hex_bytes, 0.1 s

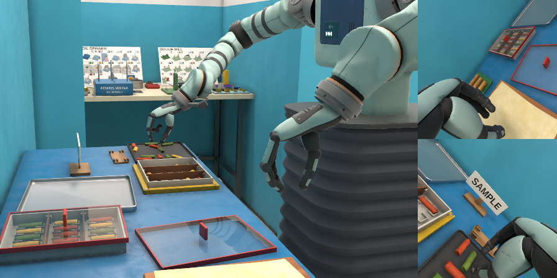R -142 304 1356, -17 98 -5, -95 -17 -27, 8, tips 12 25 104, 13 54 105, 5 37 62. L 119 202 647, 0 100 0, 100 0 9, 22, tips 13 -22 105, 17 -56 105, 3 -57 105. Base. Camera 1166, 0 22 98, 100 -2 0

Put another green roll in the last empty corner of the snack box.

6EC79A8258987FE7D8E6F800800800800800800800800800800800800800800800B99800800800800800800800800800800800800
